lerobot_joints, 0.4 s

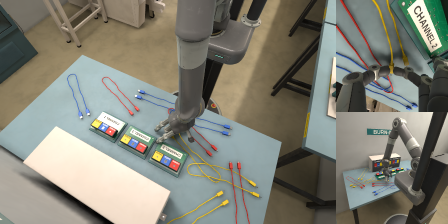R joints -1 46 10 127 -54 22 95, 432 35 24, -7 -13 -99, 70 -71 5, 6, tips 0 -17 158, 30 109 169, 0 12 159, -30 96 176. Torso joints 902. Base. Camera 778 136 839, -44 -20 -87, -43 90 1
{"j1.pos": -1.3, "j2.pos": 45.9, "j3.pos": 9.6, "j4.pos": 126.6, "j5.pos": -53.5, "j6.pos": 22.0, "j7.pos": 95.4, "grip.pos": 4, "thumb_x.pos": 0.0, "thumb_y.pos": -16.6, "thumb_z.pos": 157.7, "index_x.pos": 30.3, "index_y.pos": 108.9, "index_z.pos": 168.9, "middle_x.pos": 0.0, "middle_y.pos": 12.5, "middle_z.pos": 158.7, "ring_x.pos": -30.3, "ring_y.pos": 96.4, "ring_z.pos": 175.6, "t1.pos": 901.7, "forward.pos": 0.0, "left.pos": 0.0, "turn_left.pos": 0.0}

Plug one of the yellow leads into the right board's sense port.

{"j1.pos": -1.4, "j2.pos": 43.8, "j3.pos": 7.8, "j4.pos": 128.8, "j5.pos": -54.2, "j6.pos": 20.8, "j7.pos": 95.9, "grip.pos": 0, "thumb_x.pos": 0.0, "thumb_y.pos": -11.6, "thumb_z.pos": 154.6, "index_x.pos": 30.3, "index_y.pos": 101.1, "index_z.pos": 173.8, "middle_x.pos": 0.0, "middle_y.pos": 4.0, "middle_z.pos": 154.7, "ring_x.pos": -30.3, "ring_y.pos": 94.3, "ring_z.pos": 176.8, "t1.pos": 901.6, "forward.pos": 0.0, "left.pos": 0.0, "turn_left.pos": 0.0}
